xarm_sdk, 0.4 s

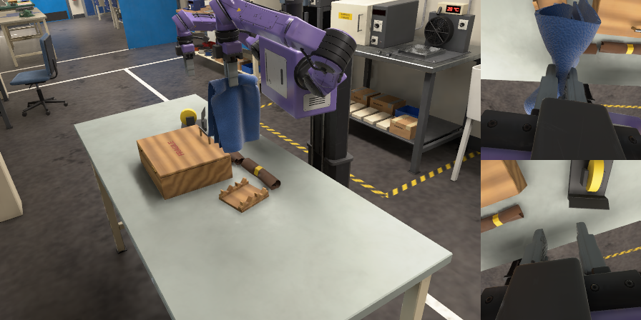R 394 -325 1186, 0 -1 -100, 0 -100 1, 40. L 369 218 1287, 0 1 -100, 5 -100 -1, 13. Base. Camera 694 1317 1644, -25 -84 -48, -94 33 -8
right.set_servo_cartesian([394.3, -325.5, 1186.0, 179.7, -0.1, -0.1])
right.set_gripper_position(364)
left.set_servo_cartesian([368.5, 217.8, 1287.4, -179.7, 0.3, 2.9])
left.set_gripper_position(121)
base.move(0.0, 0.0, 0.0)

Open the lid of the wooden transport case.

right.set_servo_cartesian([393.3, -325.9, 1186.1, 179.8, -0.2, -0.1])
left.set_servo_cartesian([368.2, 216.8, 1288.2, -179.6, 0.2, 3.2])
left.set_gripper_position(69)
base.move(17.8, 0.9, 6.1)
